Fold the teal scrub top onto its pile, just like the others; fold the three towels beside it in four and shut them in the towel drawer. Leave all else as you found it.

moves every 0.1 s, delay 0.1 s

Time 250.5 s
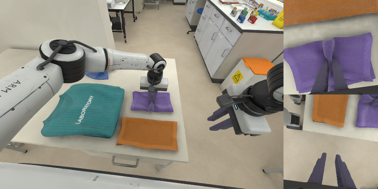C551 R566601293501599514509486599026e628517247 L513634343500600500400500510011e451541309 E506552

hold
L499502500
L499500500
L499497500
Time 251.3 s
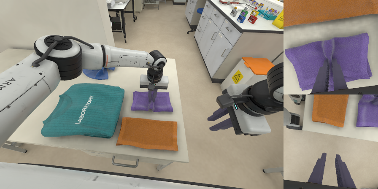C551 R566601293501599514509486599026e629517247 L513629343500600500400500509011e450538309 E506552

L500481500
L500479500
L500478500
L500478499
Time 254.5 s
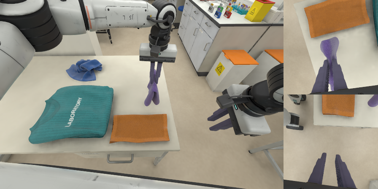C551 R566602293501599514510486598026e629518247 L513594342500600500400500509010e447519308 E506552

L501500500500501500500 B475502428
B474502426
B474502426
B475502428
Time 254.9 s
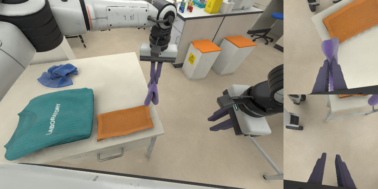C551 R566602293501599514510486598026e629518247 L513594342500600500400500510010e447519308 E506552

B477502432
B479501439
B482501449
B486500460
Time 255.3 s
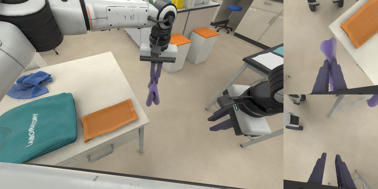C551 R566602293501599514510486598026e628518250 L513594342500600500400500510010e445519308 E506552

R499500501 B490500471
R499500501 L499500501 B494500484
R499500501 L498500501 B497500497
B497500511
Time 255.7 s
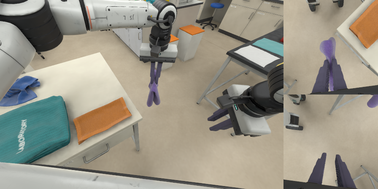C551 R566602293501599514510486598026e629518247 L513594342500600500400500510010e447519308 E506552

B493500524
R499500500 B488500536
R499499499500499499500 L499499499 B484499547
R499499500 B481499557
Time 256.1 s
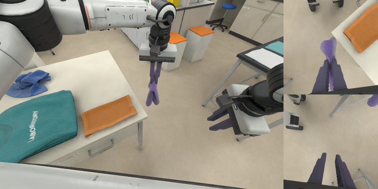C551 R565602293501599514510486598026e629517246 L513594342500600500401500510010e448519310 E506552

L499500500 B478499564
L499500500500499500500 B476499570
B475498574
R500500500 B475498575
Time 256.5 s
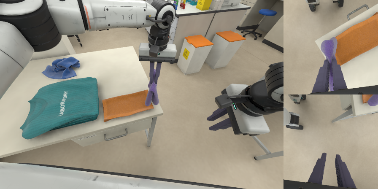C551 R565601294502599514509486599026e629517246 L512594343500600500400500510010e449519311 E506552

L500500500 B476498574
B477498571
B478499566
B480499558
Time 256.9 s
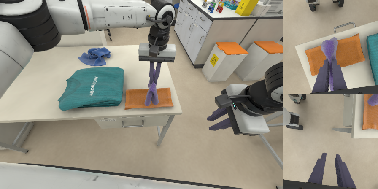C551 R565601294502599514509486599026e629517246 L512594343500600500400500510010e449519310 E506552

B484499548
L501500500 B488499537
R501501500 B492500526
L501500500 B496500513
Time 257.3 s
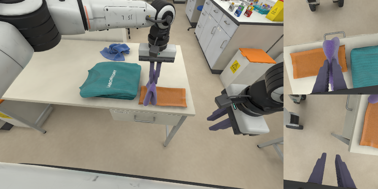C551 R565601294502599514509486599026e628517247 L512594343500600500400500510010e447519309 E506552

R501500499 L502500500
hold
hold
L499500500
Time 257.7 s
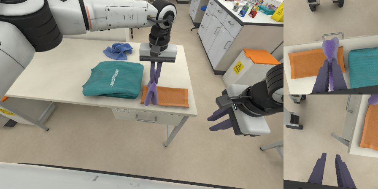C551 R566602293502599514509486599026e628517248 L513594342500600500400500510010e447519308 E506552

hold
hold
hold
hold
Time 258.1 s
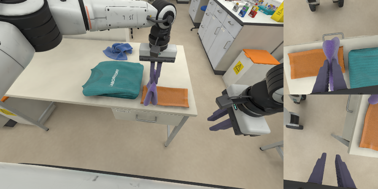C551 R566602293502599514509486599026e628517248 L513594342500600500400500510010e447519308 E506552

hold
hold
hold
hold
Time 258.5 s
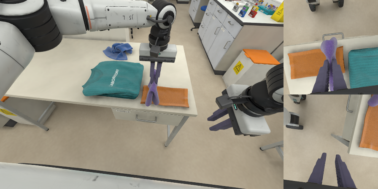C551 R566602293502599514509486599026e628517248 L513594343500600500400500510010e447519308 E506552

hold
hold
hold
hold
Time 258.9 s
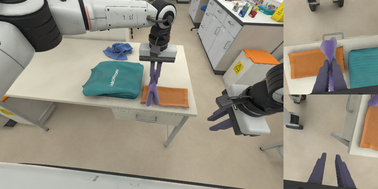C551 R566602293502599514509486599026e628517248 L513594343500600500400500510010e447519308 E506552

hold
hold
hold
hold
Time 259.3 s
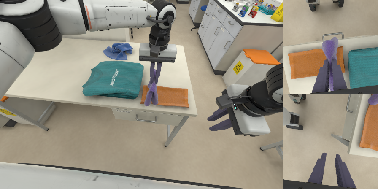C551 R566602293502599514509486599026e628517248 L513594343500600500400500510010e447519308 E506552

hold
hold
hold
hold
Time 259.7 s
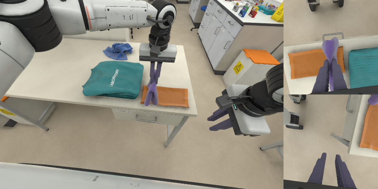C551 R566602293502599514509486599026e628517248 L513594343500600500400500510010e447519308 E506552

hold
hold
hold
hold
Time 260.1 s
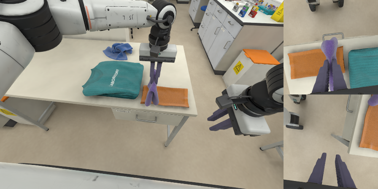C551 R566602293502599514509486599026e628517248 L513594343500600500400500510010e447519308 E506552

hold
hold
hold
hold
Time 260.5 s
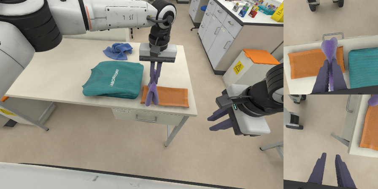C551 R566602293502599514509486599026e628517248 L513594343500600500400500510010e447519308 E506552

hold
hold
hold
hold
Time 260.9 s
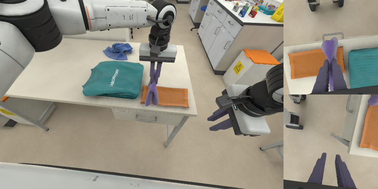C551 R566602293502599514509486599026e628517248 L513594343500600500400500510010e447519308 E506552

hold
hold
hold
hold
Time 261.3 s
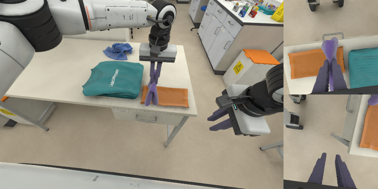C551 R566602293502599514509486599026e628517248 L513594343500600500400500510010e447519308 E506552

hold
hold
hold
R499501501 L499498500
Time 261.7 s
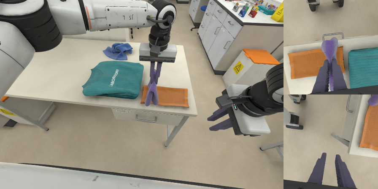C551 R566602293502599514509486599026e628517248 L513594343500600500400500510010e447519308 E506552

R497501501 L497496500
R494502502501500500500 L493493500500500500500
R491504504 L489490500
R489505505501500500500 L486488499
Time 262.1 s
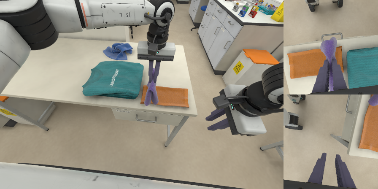C551 R564602294502599515509485598026e627517249 L511592343500600500401500510010e445518308 E506552

R487506507502501500500 L482487499500501500500
R484508507 L477487499
R482509508502500500500 L473488499
R480511509502500500500 L469490500
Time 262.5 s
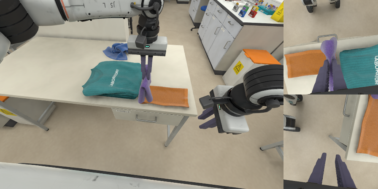C551 R558605297502599517510483598026e623516257 L502586342500600500401500511010e437515307 E506552

R479512510502500500500 L466492499
R477513511502501500500e478500528 L462494499
R475515511e475501529 L459495499
R473517511502500500500 L457497500
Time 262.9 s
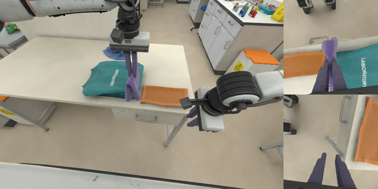C551 R548611302503598520511480597026e615516269 L486583342500600500401500511010e423513305 E506552

R472518512502500501500 L456498500e465498488
R472519513502500501500 L457499499e466499486
R471521513 L458500499e468502486
R470523513501500500500 L458502499e470504485
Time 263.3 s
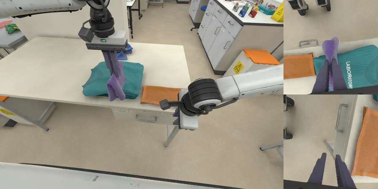C551 R536619307503598522511478597026e603520282 L467582342500600500401500511010e407512300 E506552

R470524513 L461502500e473504485
R470524512 L464502500e477503486
R471524513 L468502499e480503487
R472525512 L472502499
